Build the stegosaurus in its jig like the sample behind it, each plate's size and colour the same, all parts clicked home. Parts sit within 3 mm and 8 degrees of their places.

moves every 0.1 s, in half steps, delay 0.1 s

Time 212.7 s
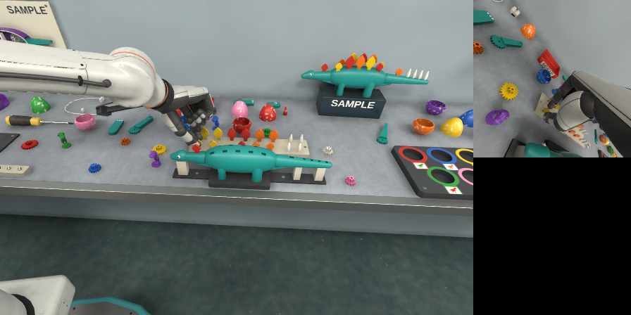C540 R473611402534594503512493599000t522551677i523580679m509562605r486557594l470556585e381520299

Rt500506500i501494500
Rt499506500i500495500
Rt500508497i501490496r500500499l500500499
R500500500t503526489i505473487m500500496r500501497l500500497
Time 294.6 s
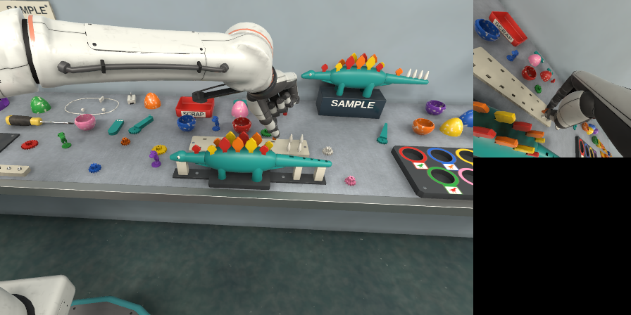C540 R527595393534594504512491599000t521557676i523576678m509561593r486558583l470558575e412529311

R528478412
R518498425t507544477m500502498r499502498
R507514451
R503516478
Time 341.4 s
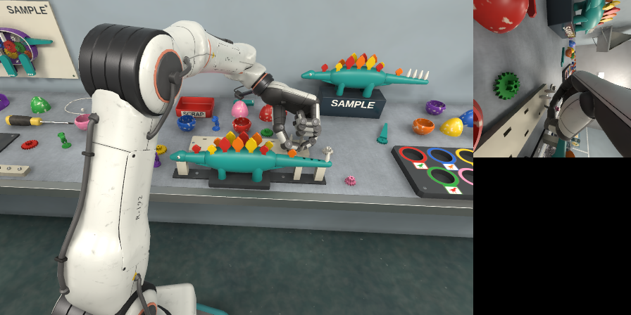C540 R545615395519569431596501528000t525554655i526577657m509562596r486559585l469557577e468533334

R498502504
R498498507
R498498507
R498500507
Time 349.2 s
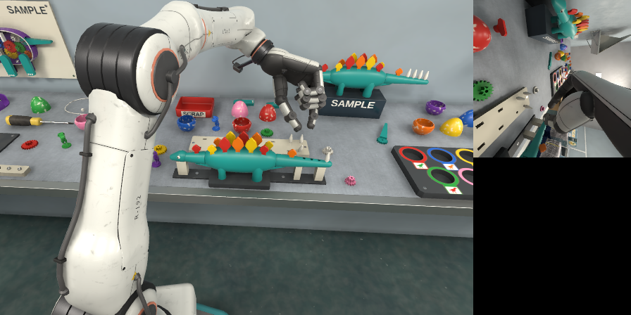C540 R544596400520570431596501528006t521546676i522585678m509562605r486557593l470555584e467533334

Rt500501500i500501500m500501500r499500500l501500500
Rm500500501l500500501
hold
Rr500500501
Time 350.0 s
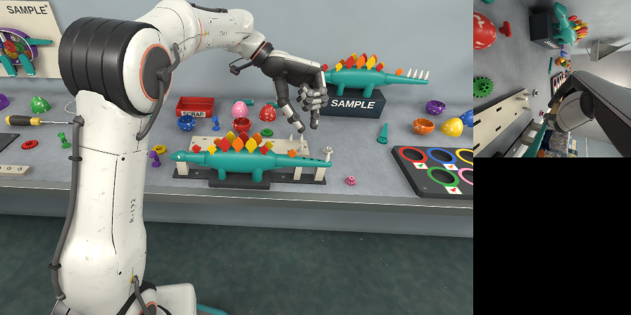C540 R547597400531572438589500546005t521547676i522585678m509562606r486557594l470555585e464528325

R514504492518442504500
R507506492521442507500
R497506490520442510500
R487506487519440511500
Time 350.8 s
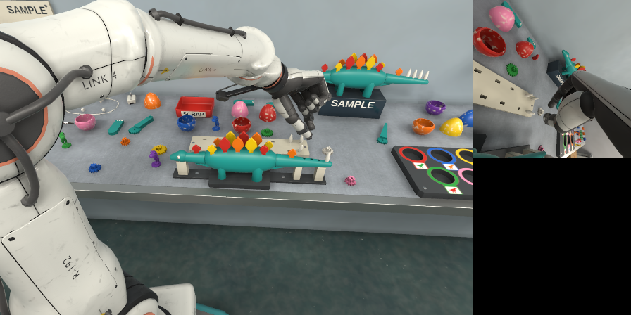C540 R547600399551585487535493593005t521547676i522585678m509562606r486557594l470555585e452520290

R488500491506474508500
R489500493505476506500
R489502496505478506500
R489502496503480508500
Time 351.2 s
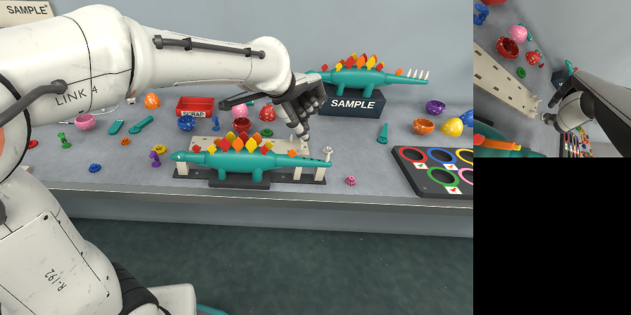C540 R544601399549587500518490598005t521547676i522585678m509562606r486557594l470555585e449520287

R491500495502482506500
R495500497502488503500
hold
hold
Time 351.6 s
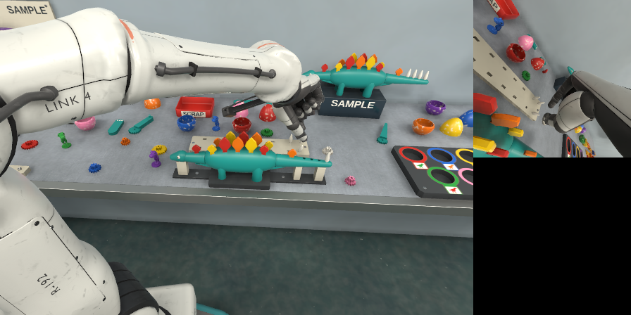C540 R543601399547588505509489599005t521547676i522585678m509562606r486557594l470555585e448520286

hold
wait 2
R498500501
hold
hold
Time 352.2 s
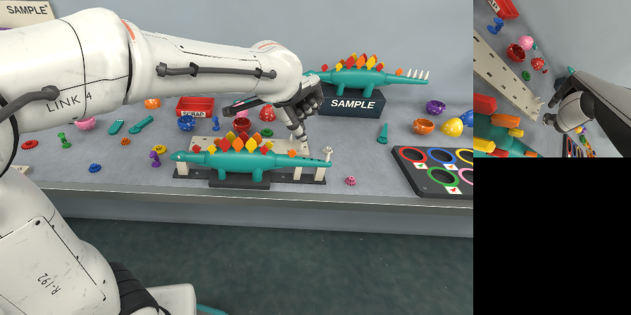C540 R543601399546588505510489599005t521547676i522585678m509562606r486557594l470555585e448520286

R504526489t500498500i500503500
R506552482497502500500
R503558490i499502500
R498546504t500502500i500498500
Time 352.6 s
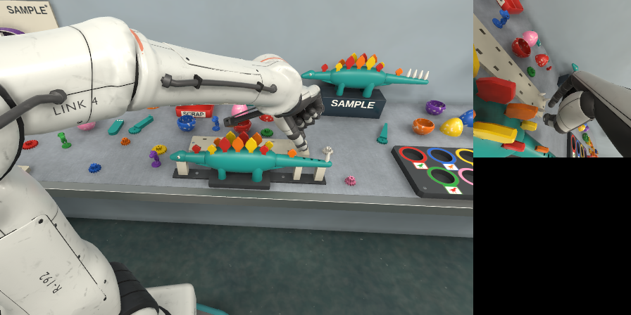C540 R544609397546589504511490599008t521545676i522587678m509562606r486557594l470555585e449520288

R498526507t500504500i500497500
R499508506t500504500i500496500
R498496504t500504500i500496500
R498496504t500503500i500496500
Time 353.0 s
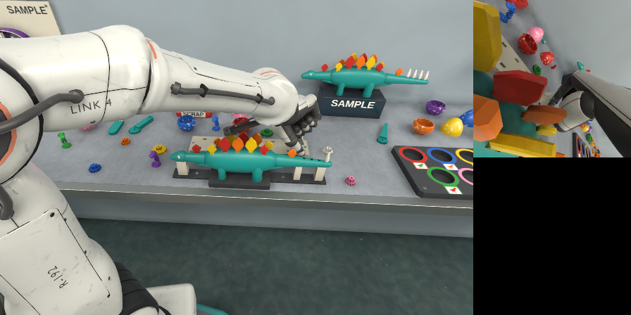C540 R543613398547588503511491599001t522550676i522583678m509562606r486557594l470555585e451520289

Rt500503500i501496500
R500500503t500503500i501496500
R498498501t500504500i501496500
R494498499t500502499i500498499m500500499r500500499
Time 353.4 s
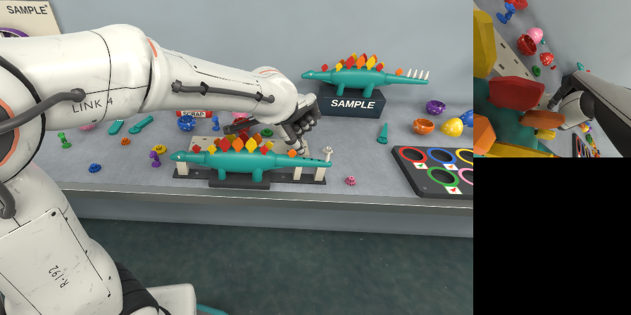C540 R543613399547588504511490599000t521552677i523580679m509562606r486557594l470555585e451520289

Rt501507497i501492497m500500496r500500497l500500497
Rt501513496i502487495m500499495r500500496l501500496
R500500500t501514496i502487495m500500495r500500496l501501496
Rm500500495r500500496l501501496
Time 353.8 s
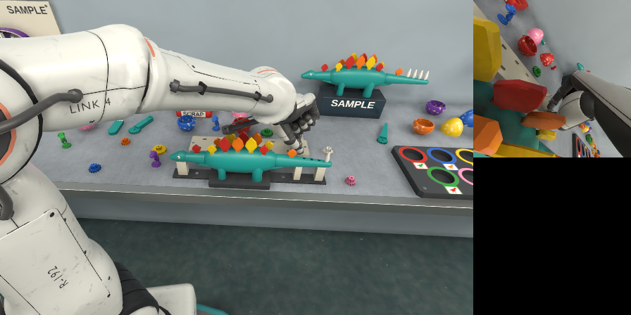C540 R543613399547588504511490599000t521553676i523578678m509561601r486557590l470556581e451520289

R500496500i502487496m500500496r500500496l501501496
R500480500m500500496r500501496
R500460497t502513496m500500496r500501496l500501497
R505432486i502487495m500500496r500501496l500501497
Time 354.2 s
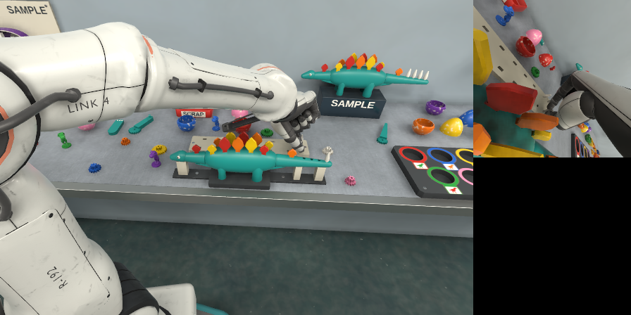C540 R543608399547588504511490599000t521553676i523578678m509562596r486557585l470557577e450520288

R508414471m500500496r500501496l500501497
R515412445m500500496l500501497
R521430423t502514495m500501497r499502498l500501498
R522456404498502501500
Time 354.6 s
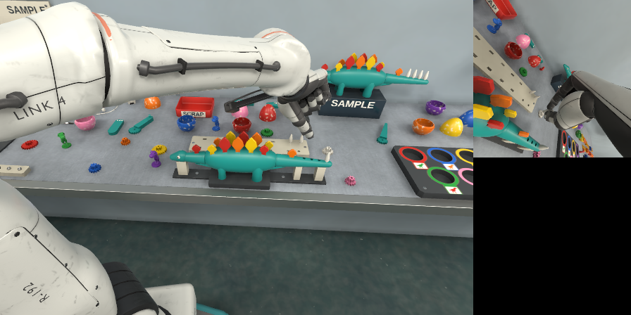C540 R546591388547588504510490599000t521553676i523577678m509563591r486559581l469559573e442521281

R518484402m500502498r499502499
R511520433
R505546471
R501542492
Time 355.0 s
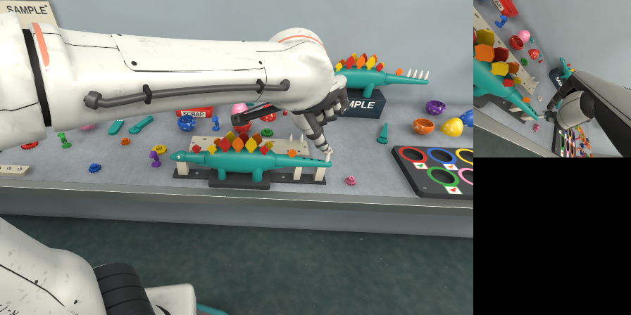C540 R548593374546588504511490599000t521553676i523577678m509565589r485560580l469559572e435522279

hold
hold
R500500500
hold
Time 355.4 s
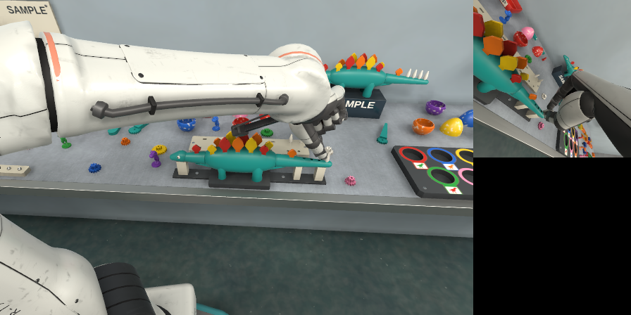C540 R548595373546589503511490599000t521553676i523577678m509565589r485560580l469559572e436522279

hold
R501500502498500501500
R502502503497500502500
R502504503498500504500
R500506503
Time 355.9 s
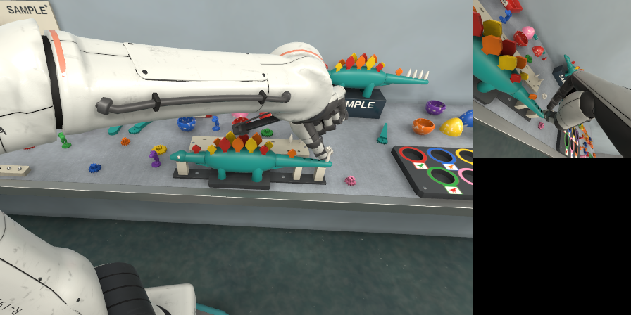C540 R549596374545589502511492599000t521553676i523577678m509565589r485560580l469559572e437522280

R500506500500500500500
R499506498t503514496r500501499
R500506500
R500506500
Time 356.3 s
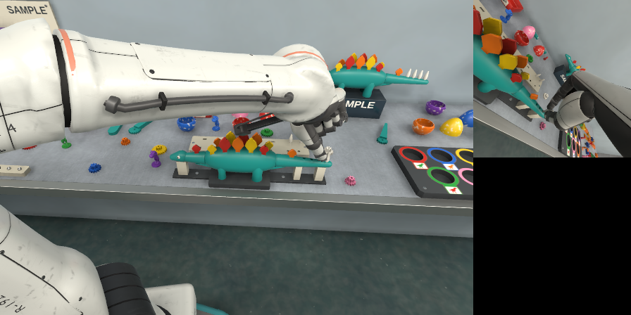C540 R549597374545589502511492599000t521553676i523577678m509565589r486561580l469559572e437522280

hold
hold
hold
R498502501
R498506501
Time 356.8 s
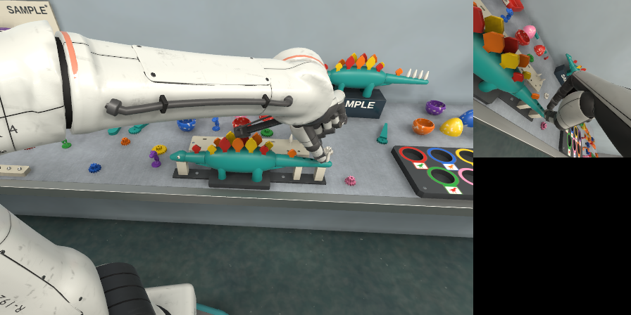C540 R549598374545589502511492599000t522553676i523577678m509565589r486561580l469559572e437522280

R500508500
R500510500
R499510498
R497514500
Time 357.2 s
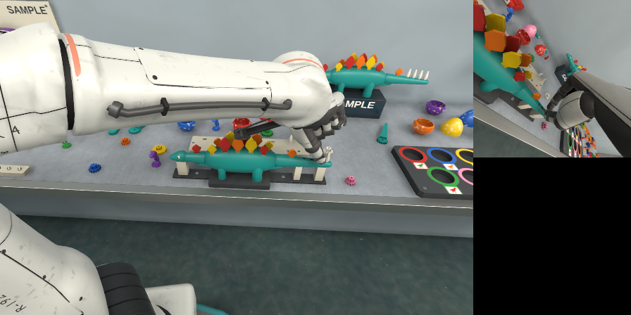C540 R549599374545589502512492599000t521553676i523578678m509565589r486561580l469559572e438522280

R500516500
hold
R500512500
hold
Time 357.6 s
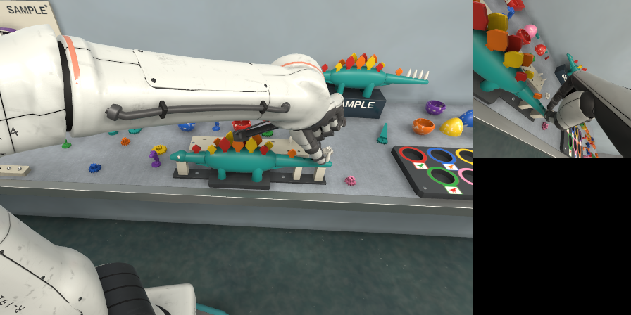C540 R548600374545589502512492599000t521553676i523578678m509565589r486561580l469559572e438522280

hold
R500504500t502507498i501494498
R500498500t500501500i500499500
R500498500t500499500i500501500
Rt500498500i500501500
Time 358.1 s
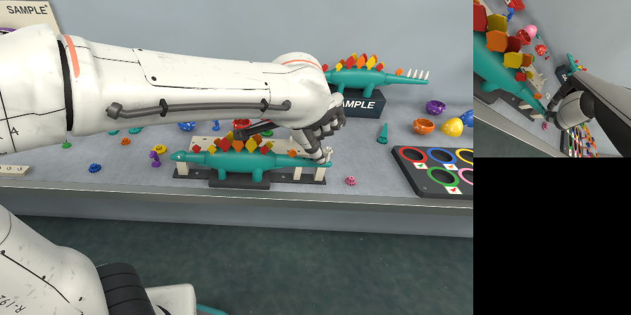C540 R548600374545589502511492599000t521552676i523579678m509565589r486561580l469559572e438522280

R500498500t500498500i500502500
R500496500t500497500i500503500
R500490500t500497500i499504500
R498482501i499504500m500498504r500499502l501498503
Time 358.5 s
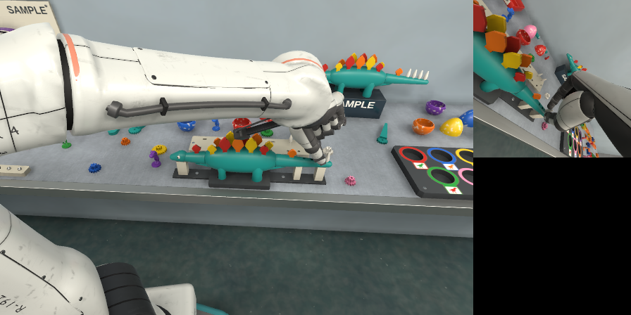C540 R548599374545589502511492599003t520549676i523582678m509565589r486561580l469559572e437522280

R498464507i499503500m500499505r501495505l500499505
R493450521t501499500m500498510r500497508l501496506
R481466553502500499500i500501500m500500507r500499505l501498507
R470498585502500496500m500501506r500500503l501499505
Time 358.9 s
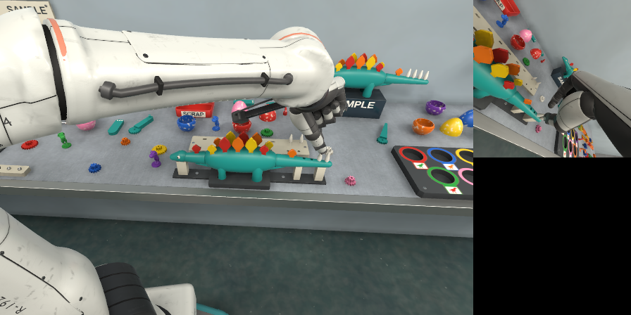C540 R547591379545589502512492599005t521547676i522585678m509562599r486557587l470555579e438522280

R468520602m500500503r500500503l500501504
R469530600503498498500m499500503r500500503l501500503
R474540597m499500503r500500503
R476552590m500500503r500500503
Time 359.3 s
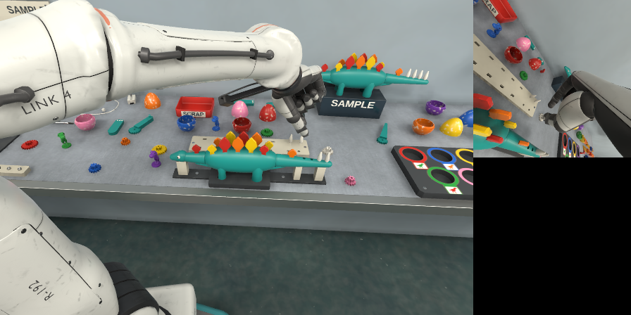C540 R540597401547588502511491599005t521547676i522585678m509563603r486557591l470555584e448520286

R483558559r500500503l500500501
R491556527m500499502
R495536507
hold
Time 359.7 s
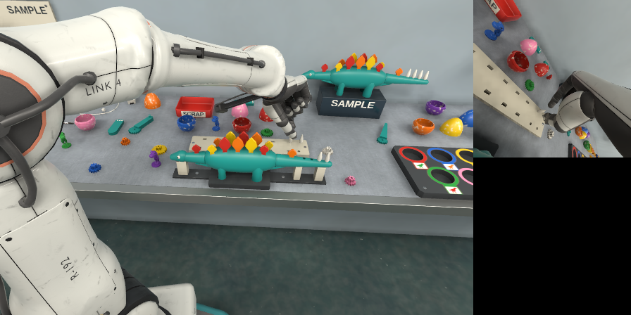C540 R538608409547588503511491599005t521547676i522585678m509562605r486557594l470555585e453520292

hold
hold
R500510500
R500522500
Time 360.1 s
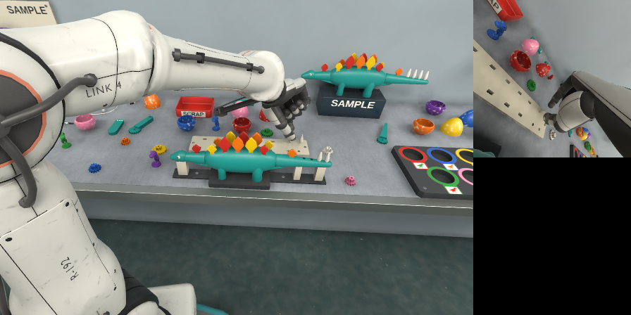C540 R538608409547588504511490599005t521547676i522585678m509562606r486557594l470555585e453520292

R500526500
R502520499
R499512498
R499502498
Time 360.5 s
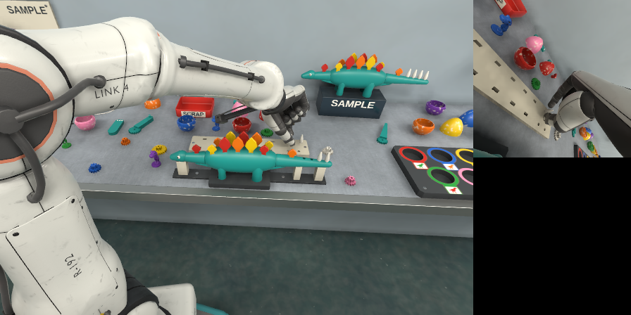C540 R538613409547588504511490599005t521547676i522585678m509562606r486557594l470555585e454520294

hold
Rt500502500i500498500
Rt500504500i500496500
Rt500504500i500496500
Rt500504500i500495500
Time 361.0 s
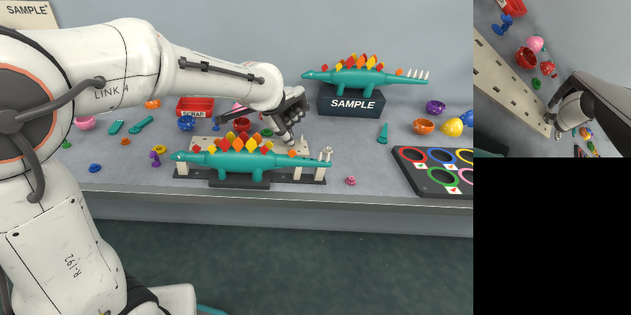C540 R538613409547588504511490599001t521550676i523583678m509562606r486557594l470555585e454520293

Rt500504500i500495500
Rt500504500i501495500
Rt501503499i501496499m500500499l500500499
R500500500t501508497i502491496m500500496r500501497l501501497
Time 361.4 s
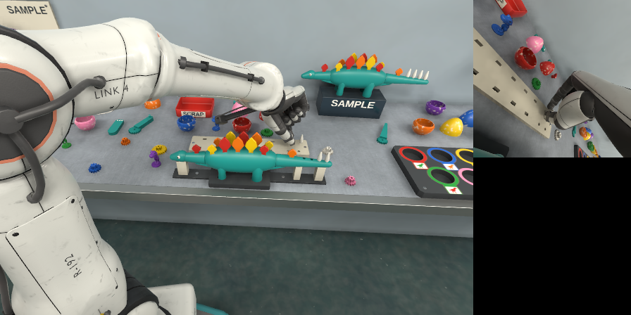C540 R538613409547588504511490599000t521552677i523579679m509562606r486557594l470555585e454520293

Rt501514495i502486494m500499495r500500496l501501496
Rm500500495r500500496l501501496
Rt502515495m500500495r499500496l501501496
Rm500500496r499500496l501501497
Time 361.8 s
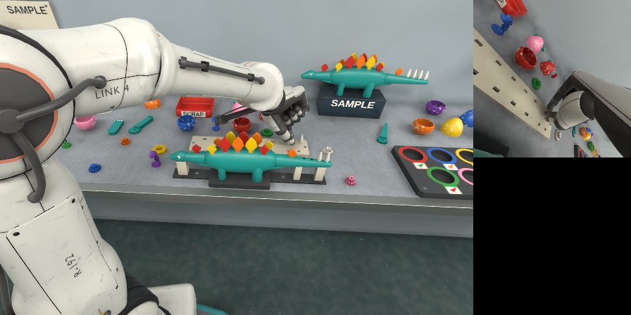C540 R538613409547588504511490599000t521553676i523578678m509562600r486557589l470557580e454520294

Rm500500496r500501496l500501497
Rm500500496r500501496l500501497
Rm500500496r500501496l500501497
Rm500500496r500501496l500501497
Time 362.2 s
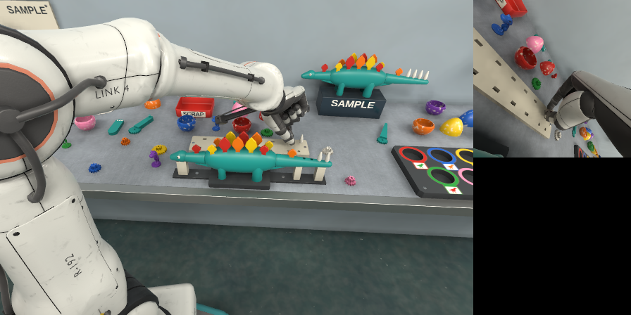C540 R538613409547588504511490599000t521553676i523578678m509562595r486558584l470558576e454520294

Rm500500496l500501497
Rm500501497r499502498
hold
R499496498m500502498r499502498
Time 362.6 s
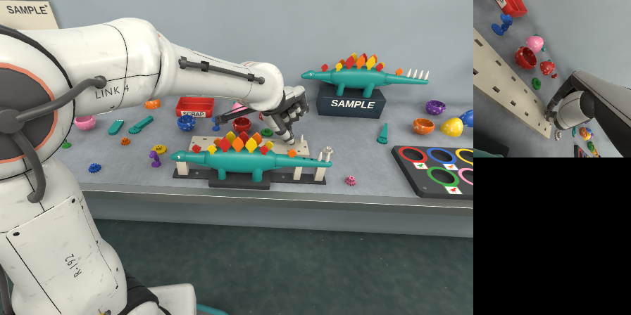C540 R538613409547588504511490599000t521553676i523578678m509563590r486560580l469559573e454520294

R499482498
R500464497
R503438488
R503424472
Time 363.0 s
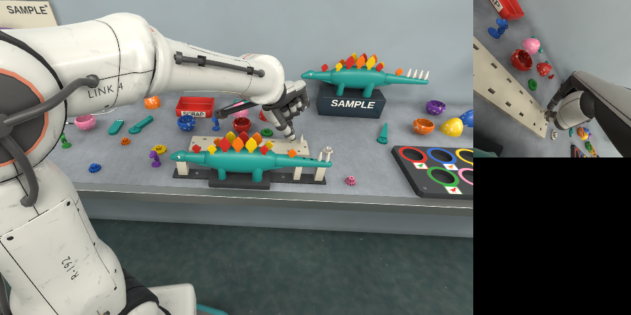C540 R539606408547588504511490599000t521553676i523578678m509565589r485561579l469559572e452520291

R508426445
R514440420
R516452406
R516460401
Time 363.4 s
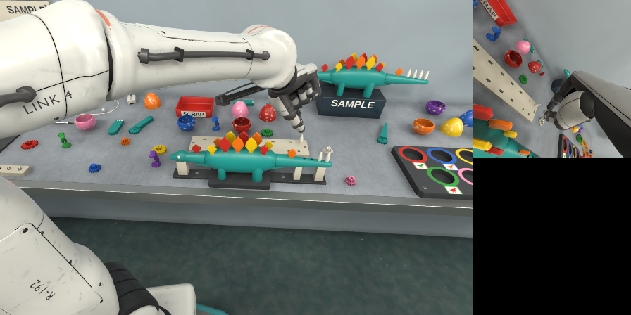C540 R541592393547588505510489599000t521553676i523578678m509565589r485561579l469559572e443521281

R515478399
R513498406
R509526437
R505548473
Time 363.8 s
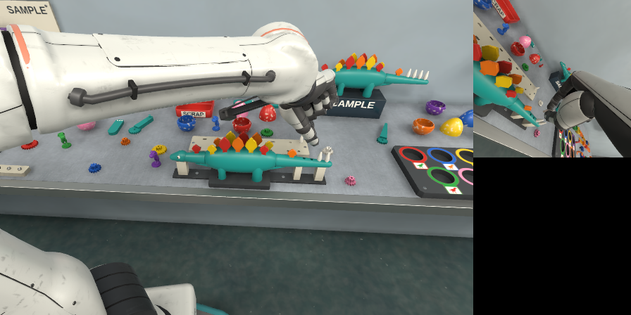C540 R543590375547588506510488599000t521553676i523578678m509565589r485561579l469559572e432523276

R502538496
hold
R500500500
hold
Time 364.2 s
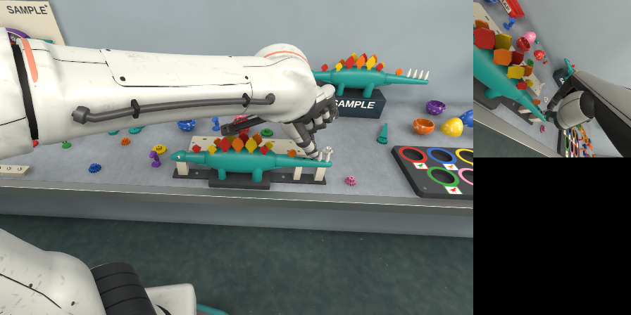C540 R544595374547588504511490599000t521553676i523578678m509565589r485561579l469559572e433523276

hold
hold
R502500499
R502502499
R502504499
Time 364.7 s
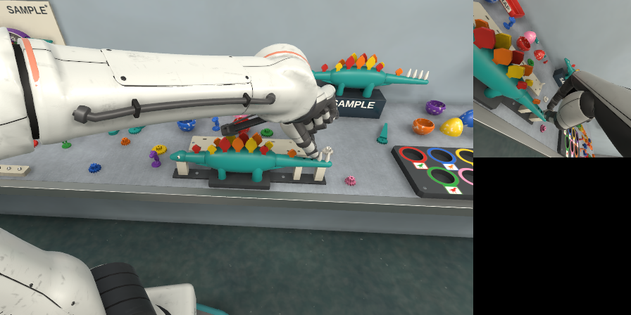C540 R544595374547588504511490599000t521553676i523578678m509565589r485561579l469559572e433523277

R502506499
R500508500
R499508498
R499506498
